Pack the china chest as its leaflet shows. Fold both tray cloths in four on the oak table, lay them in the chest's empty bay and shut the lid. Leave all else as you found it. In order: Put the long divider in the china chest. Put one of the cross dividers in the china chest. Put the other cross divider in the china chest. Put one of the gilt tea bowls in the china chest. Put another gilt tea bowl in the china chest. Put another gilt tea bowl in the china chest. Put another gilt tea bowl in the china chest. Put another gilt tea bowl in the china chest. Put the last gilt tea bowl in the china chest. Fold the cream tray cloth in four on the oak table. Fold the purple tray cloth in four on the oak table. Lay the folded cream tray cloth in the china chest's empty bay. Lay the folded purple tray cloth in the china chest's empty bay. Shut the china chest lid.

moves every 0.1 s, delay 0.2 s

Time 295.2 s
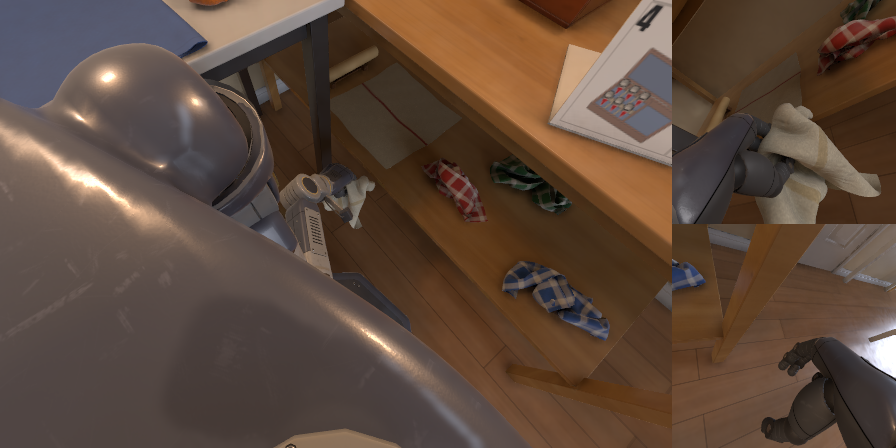C569 R631649186483599502598517488062t515508624i524585625m506585625r490540566l479539560e548630203 L508671341510599514440517422000t524446616i520428625m504453626r488448622l472398603e498615241 E544568

R499478499e501480500 L499479500e500480500
R499479500e500480500 L499479500e500480500
R499480500e500480500 L499480500e500480500
R499480500e500480500 L500481500e500480500
R499480500e500480500 L500481500e500480500
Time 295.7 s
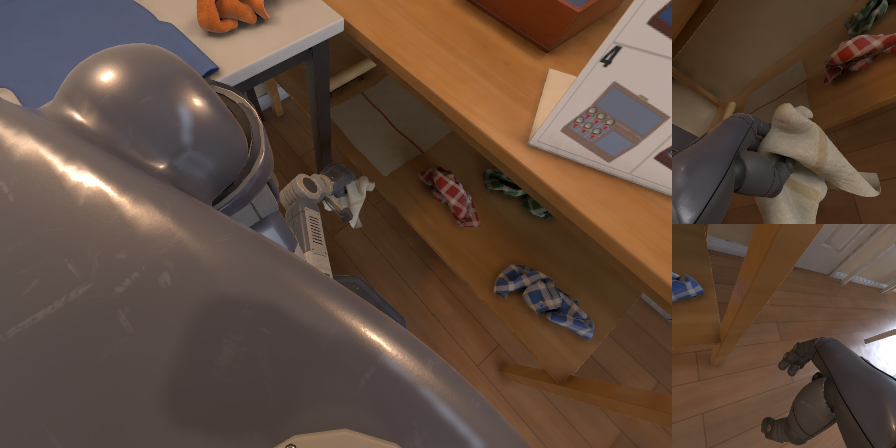C569 R631649186483599502598517488062t515508624i524585625m506585625r490540566l479539560e548630203 L508671341510599514440517422000t524446616i520428625m504453626r488448622l472398603e498615241 E544568

R500479500e500480500 L499479500e500480500
R500479500e500480500 L499479500e500480500
R499481500e500480500 L499481500e500480500
R499480499e500480500 L500480499e500480500
R499478500e501480500 L499479500e500480500
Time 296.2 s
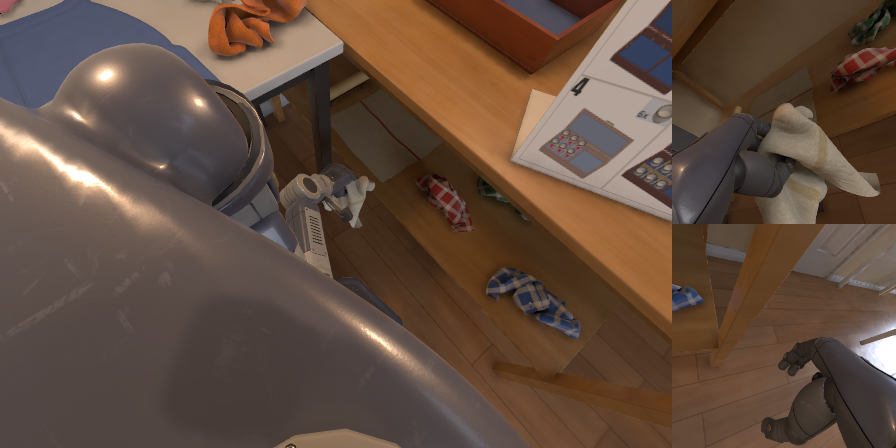C569 R631649186483599502598517488062t515508624i524585625m506585625r490540566l479539560e548630203 L508671341510599514440517422000t524446616i520428625m504453626r488448622l472398603e498615241 E544568

R499479500e500480500 L499480500e500480500
R499480500e500480500 L499481500e500480500
R499480500e500480500 L500480500e500480500
R499479500e500480500 L500479500e500480500
R499480499e500480500 L499480500e500480500
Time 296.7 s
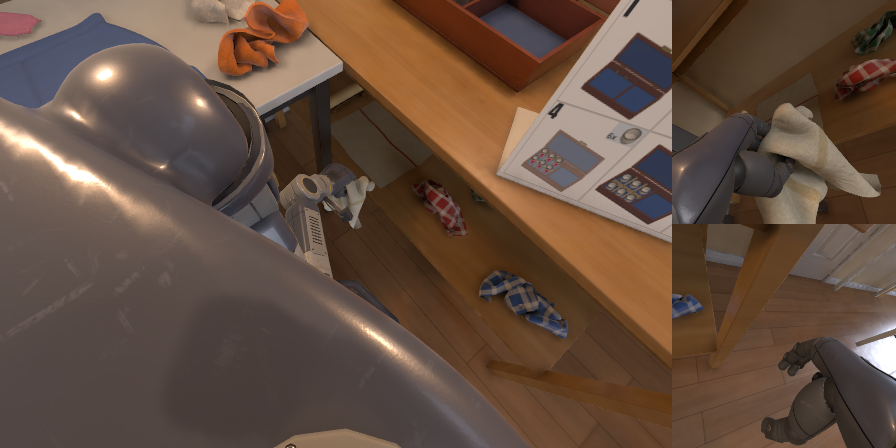C569 R631649186483599502598517488062t515508624i524585625m506585625r490540566l479539560e548630203 L508671341510599514440517422000t524446616i520428625m504453626r488448622l472398603e498615241 E544568

R500480499e500480500 L499480499e500480500
R500480500e500480500 L499480500e500480500
R499480500e500480500 L500480500e500480500
R499479500e500480500 L499479500e500480500
R499478500e500480500 L499479499e500480500
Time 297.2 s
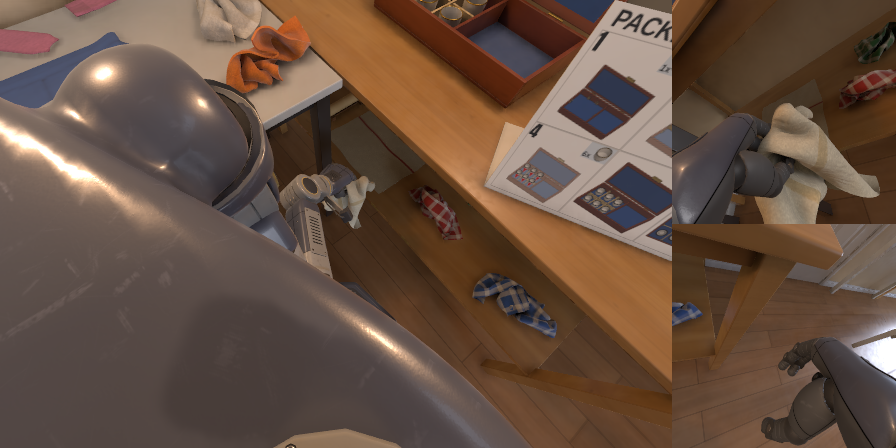C569 R631649186483599502598517488062t515508624i524585625m506585625r490540566l479539560e548630203 L508671341510599514440517422000t524446616i520428625m504453626r488448622l472398603e498615241 E544568

R499480500e500480500 L499481500e500480500
R499483500e499480501 L500483500e500481501
R499486500e497480503 L499486500e499481501
R499489500e498485502 L499490500e499486501
R499493500e500492501 L499493500e500492500
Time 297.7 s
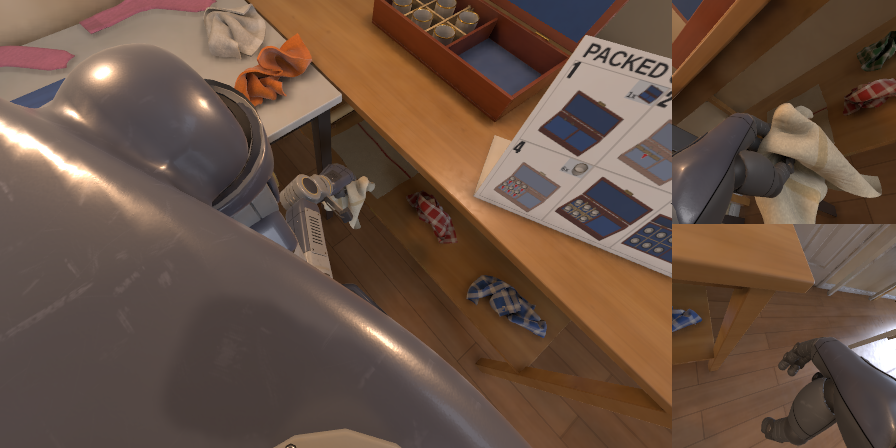C569 R631650186483599502598517488062t515508624i524585625m506585625r490540566l479539560e547630203 L508672341510599514440517422000t524446616i520428625m504453626r488448622l472398603e498615241 E544568

R499496499e501498500 L499495500
Re501500499
L500499499
R499498500
hold
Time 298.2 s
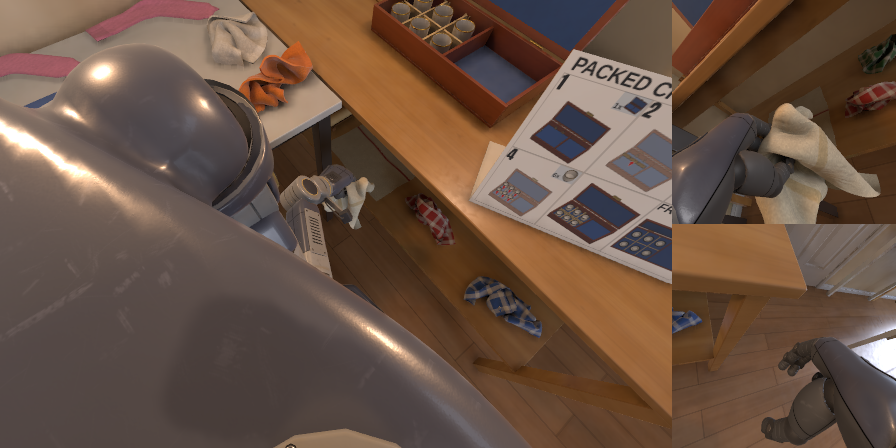C569 R631651186483598502598517488062t515508624i524585625m506585625r490540566l479539560e547630204 L508673341510599514440517422000t524446616i520428625m504453626r488448622l472398603e498615241 E544568

hold
hold
L499499500
R499495500e500496500 L499496500e500496501
R499489500e500490500 L499490500e500490501
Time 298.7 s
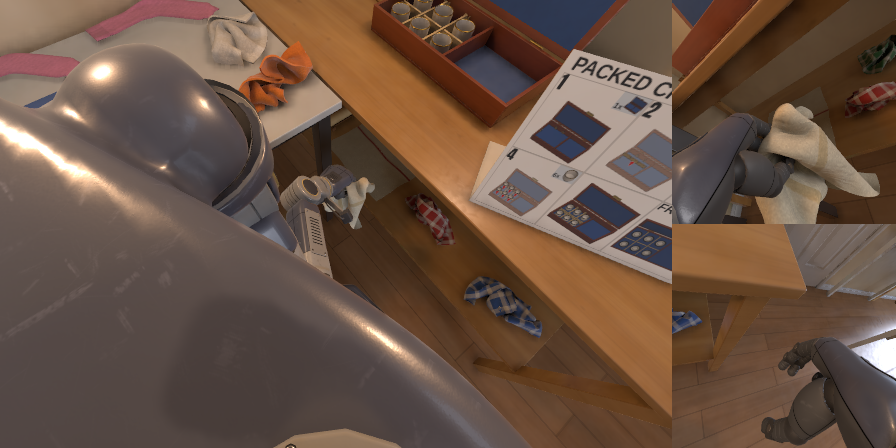C569 R631651186483599502598517488062t515508624i524585625m506585625r490540566l479539560e547630204 L508673341510599514440517422000t524446616i520428625m504453626r488448622l472398603e498615241 E544568

R499483500e500483500 L499483500e500484500
R499478500e501480499 L499478500e500480500
R499473499e503479498 L499474500e500479500
R499474499e503480498 L499475499e500479500
R499478500e501480499 L499478499e500480500
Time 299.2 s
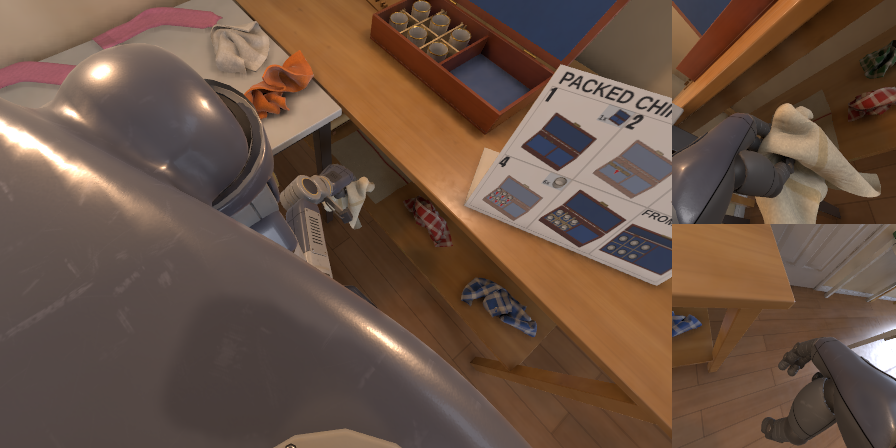C569 R631650186483599502598517488062t515508624i524585625m506585625r490540566l479539560e547631204 L508672341510599514440517422000t524446616i520428625m504453626r488448622l472398603e498616241 E544568

R499480500e500480500 L499480500e500481500
R499481500e499480500 L499481500e500481501
R499481500e499480500 L499481500e500481501
R499480500e501480500 L499480500e500481500
R499480500e501481500 L499480500e500481500
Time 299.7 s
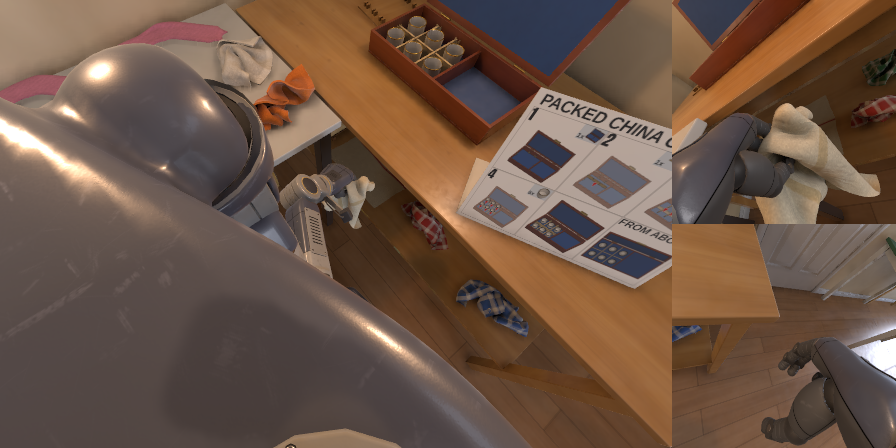C569 R630649186483599502598517488062t515508624i524585625m506585625r490540566l479539560e548631203 L508671341510599514440517422000t524446616i520428625m504453626r488448622l472398603e498616241 E544568

R499480499e500481500 L499481500e500481500
R499480499e500480500 L499481500e500481500
R499480500e500480500 L499480500e500480500
R499483500e499480501 L499483500e500481501
R499489500e497483503 L499489500e499483501
